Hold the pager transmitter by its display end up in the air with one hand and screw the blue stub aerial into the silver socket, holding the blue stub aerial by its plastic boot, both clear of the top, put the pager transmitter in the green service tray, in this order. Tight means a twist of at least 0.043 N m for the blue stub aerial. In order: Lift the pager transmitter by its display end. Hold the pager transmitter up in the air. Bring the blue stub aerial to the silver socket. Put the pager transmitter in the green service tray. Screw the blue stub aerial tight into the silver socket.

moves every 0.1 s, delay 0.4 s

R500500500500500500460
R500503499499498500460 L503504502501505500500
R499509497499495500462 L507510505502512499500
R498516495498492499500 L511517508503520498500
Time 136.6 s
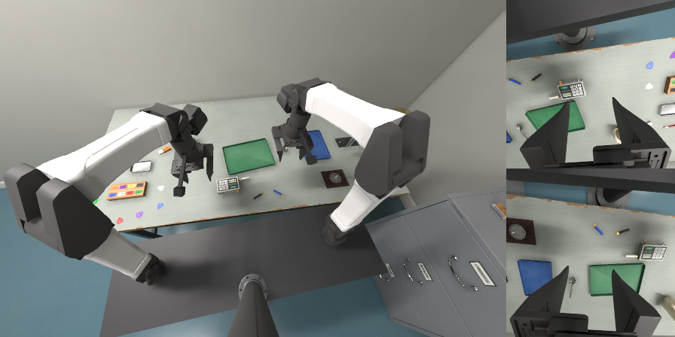C560 R534632335499600500402499482075 L451632314501600500402501483075

R497522493496489499500 L515524510503528497500
R496525493495487499500 L518528511503532497500
R496528492495486499500 L519529512503534497500
R495529492495486499500 L519529513503534496500
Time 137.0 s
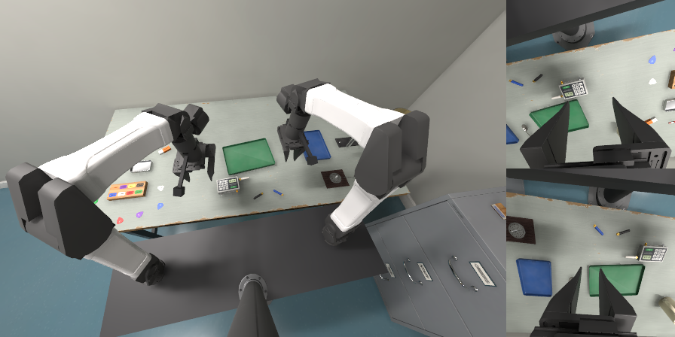C560 R534633335499600500402499480031 L452633315502600502401502489075

R495528491495486500500 L519528513503534496500
R495528491495486500500 L519529512504534496500
R496529491496486500500 L519531510504535497500
R496531489495486500500 L521534508504535497500
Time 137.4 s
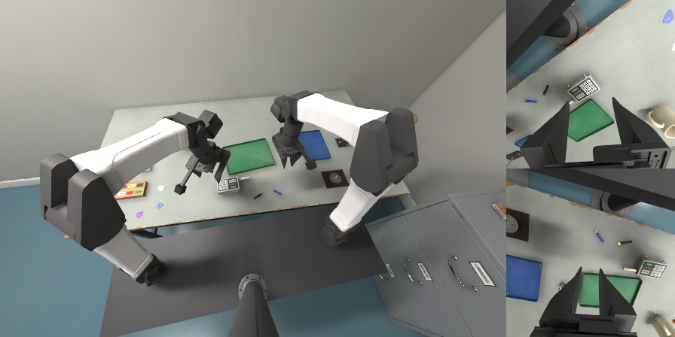C560 R533641332501600495407499464031 L459642320507600506405505532075

R495532487494485500500 L523536507504535496500
R495532487494485500500 L523536506504536496500
R495531488495485500500 L522533507504535496500
R496527490496488500500 L518529507504530497500
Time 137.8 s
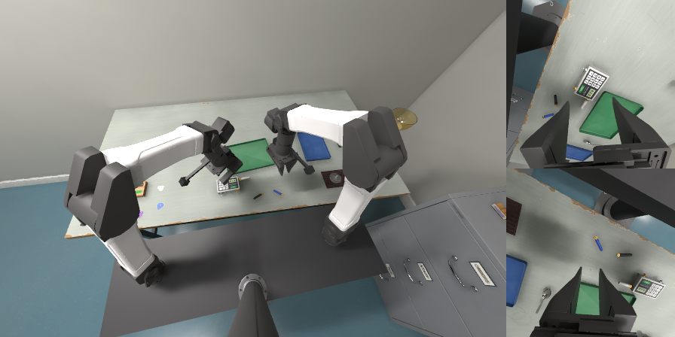C560 R532651330502600491414497449031 L465651325515599507428506569075

R497521492497490500500 L514525505503523497500
R499515494497494500500 L509519502501515498500
L505513499500508499500
R500506496498498500500
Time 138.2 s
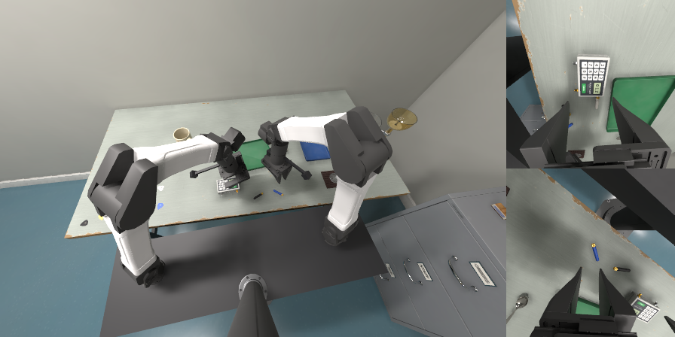C560 R530660326504599487424495436031 L473661328522597506461503592075

hold
R500504497
L499509497497499500500
L495514498495496499500
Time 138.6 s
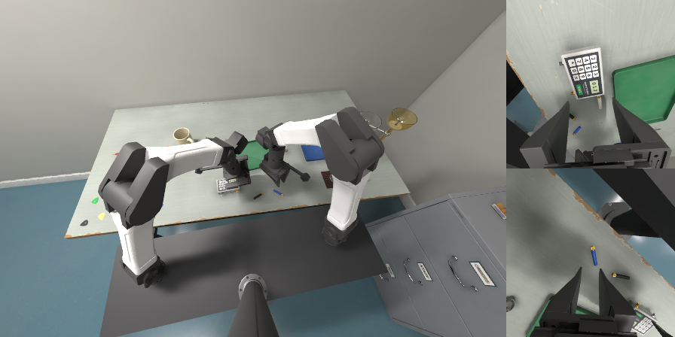C560 R529665325505599485429493430031 L476666330526597505481500598075

L494518498494493499500
L493518499494492498500
L496520498
L501523495497498500500
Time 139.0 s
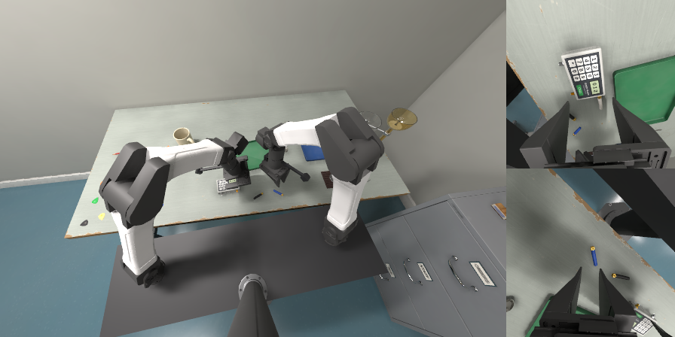C560 R530665325506599485430493429031 L476667330525597504480501598075

L502523494498500500500
L501520496
L501516496
L501514497499500500500
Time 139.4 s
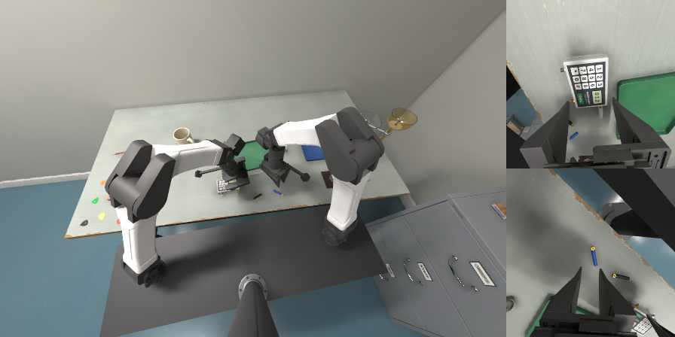C560 R530665325505599485430493429031 L474672330527596501474506596075

L501512496
hold
L501507496
hold
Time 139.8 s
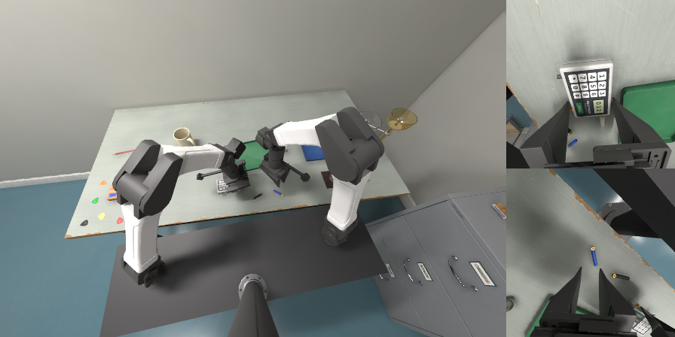C560 R529665325505599485430493429031 L475677330527596501474506596075

L501506496498500500460
L501506496498500500460
L501506496499500500460
L501506496499500501490
L500506496499500500490
